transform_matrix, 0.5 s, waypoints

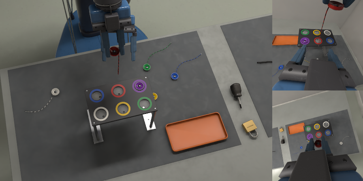R 605 -80 361, 50 -7 -86, -13 -99 0, 27. L 561 -56 235, 82 -26 -51, -30 -95 0, 76. Camera 1042 -199 1128, -37 16 -91, 33 94 3
right matrix: 0.857 -0.128 0.500 0.605 -0.109 -0.992 -0.067 -0.080 0.504 0.003 -0.864 0.361; gripper: 0.027
left matrix: 0.488 -0.303 0.818 0.561 -0.154 -0.953 -0.261 -0.056 0.859 0.001 -0.512 0.235; gripper: 0.076

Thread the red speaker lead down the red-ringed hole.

right matrix: 0.856 -0.134 0.499 0.602 -0.115 -0.991 -0.070 -0.077 0.504 0.002 -0.864 0.361; gripper: 0.000
left matrix: 0.488 -0.303 0.819 0.561 -0.154 -0.953 -0.261 -0.056 0.859 0.002 -0.512 0.235
